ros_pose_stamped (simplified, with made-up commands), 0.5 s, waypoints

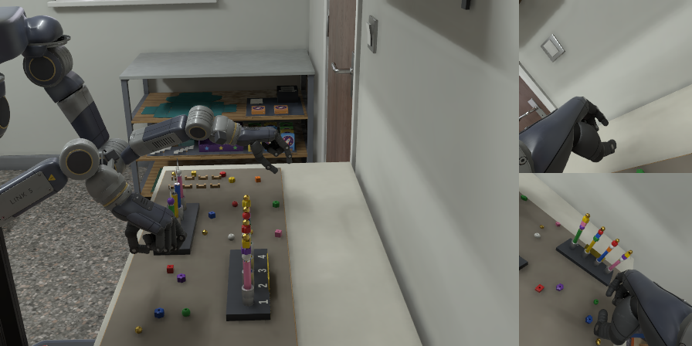R 423 -318 890, 0 0 -100, 100 1 0, 14, tips 17 26 106, 17 68 108, 7 44 74, -10 40 66, -21 39 59. L 674 132 887, 52 -2 -86, -84 -18 -50, 16, tips 15 -25 125, 15 -69 126, 7 -44 74, -10 -40 66, -21 -39 60. Base. Camera 631 -1271 1462, -1 92 -39, 100 0 -3
right_pose: {position: {x: 0.4233, y: -0.3183, z: 0.8902}, orientation: {x: -0.705, y: -0.710, z: -0.001, w: 0.001}}
right_gripper: {position: 0.0144}
right_thumb: {thumb_x: 0.0175, thumb_y: 0.0264, thumb_z: 0.1064}
right_index: {index_x: 0.0172, index_y: 0.0680, index_z: 0.1080}
right_middle: {middle_x: 0.0065, middle_y: 0.0436, middle_z: 0.0738}
right_ring: {ring_x: -0.0099, ring_y: 0.0401, ring_z: 0.0658}
right_little: {little_x: -0.0214, little_y: 0.0388, little_z: 0.0592}
left_pose: {position: {x: 0.6742, y: 0.1323, z: 0.8871}, orientation: {x: -0.738, y: 0.619, z: -0.211, w: 0.165}}
left_gripper: {position: 0.0162}
left_thumb: {thumb_x: 0.0146, thumb_y: -0.0252, thumb_z: 0.1248}
left_index: {index_x: 0.0150, index_y: -0.0687, index_z: 0.1257}
left_middle: {middle_x: 0.0066, middle_y: -0.0440, middle_z: 0.0740}
left_ring: {ring_x: -0.0099, ring_y: -0.0405, ring_z: 0.0663}
left_little: {little_x: -0.0211, little_y: -0.0388, little_z: 0.0598}
base: {forward: 0.0000, left: 0.0000, turn_left: 0.000}

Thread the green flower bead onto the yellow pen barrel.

right_pose: {position: {x: 0.4233, y: -0.3183, z: 0.8902}, orientation: {x: -0.705, y: -0.710, z: -0.001, w: 0.002}}
right_thumb: {thumb_x: 0.0175, thumb_y: 0.0265, thumb_z: 0.1064}
right_middle: {middle_x: 0.0065, middle_y: 0.0437, middle_z: 0.0734}
right_ring: {ring_x: -0.0099, ring_y: 0.0400, ring_z: 0.0658}
right_little: {little_x: -0.0211, little_y: 0.0388, little_z: 0.0592}
left_pose: {position: {x: 0.6610, y: 0.1203, z: 0.8014}, orientation: {x: -0.670, y: 0.743, z: -0.002, w: -0.002}}
left_gripper: {position: 0.0163}
left_thumb: {thumb_x: 0.0147, thumb_y: -0.0250, thumb_z: 0.1248}
left_index: {index_x: 0.0147, index_y: -0.0692, index_z: 0.1257}
left_middle: {middle_x: 0.0066, middle_y: -0.0441, middle_z: 0.0742}
left_ring: {ring_x: -0.0100, ring_y: -0.0405, ring_z: 0.0664}
left_little: {little_x: -0.0207, little_y: -0.0387, little_z: 0.0597}
base: {forward: -0.0001, left: 0.0002, turn_left: 0.000}
